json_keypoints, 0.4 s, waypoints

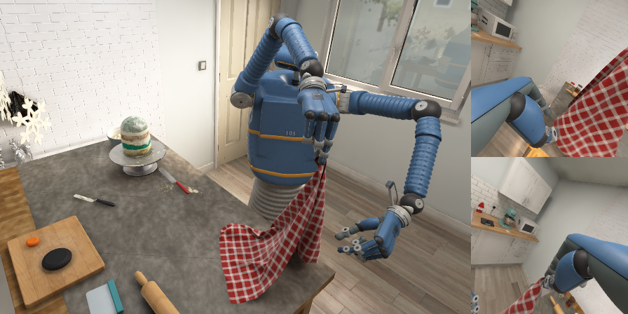R 825 -6 504, 38 0 -93, 93 0 38, 0, tips 27 62 199, 30 86 201, 11 72 101, -19 69 90. L 822 149 139, -9 -86 -50, -100 9 1, 19, tips 27 -43 198, 28 -107 199, 11 -69 120, -18 -65 107. Camera 1649 -242 960, -86 -3 -50, -6 100 5
{"right": {"points": [780.2, -6.3, 615.1, 815.9, -6.2, 500.1, 834.4, -6.3, 507.6], "thumb": [26.6, 61.6, 199.5], "index": [30.4, 86.0, 201.0], "middle": [11.1, 72.2, 101.1], "ring": [-18.5, 69.3, 90.0]}, "left": {"points": [831.8, 252.1, 199.7, 802.0, 150.8, 139.5, 841.1, 147.1, 139.2], "thumb": [26.8, -43.0, 197.9], "index": [27.8, -106.8, 199.5], "middle": [11.0, -69.4, 119.7], "ring": [-18.5, -64.7, 106.7]}}

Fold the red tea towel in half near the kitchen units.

{"right": {"points": [779.9, -6.2, 615.4, 815.7, -6.1, 500.4, 834.2, -6.2, 507.9], "thumb": [28.6, 91.3, 188.3], "index": [34.9, 58.9, 190.4], "middle": [11.2, 71.9, 101.4]}, "left": {"points": [831.7, 252.0, 199.8, 801.8, 150.7, 139.6, 841.1, 147.0, 139.2], "thumb": [26.8, -42.6, 197.8], "index": [27.5, -106.5, 199.4], "middle": [10.9, -69.6, 120.0], "ring": [-18.4, -64.7, 106.8]}}
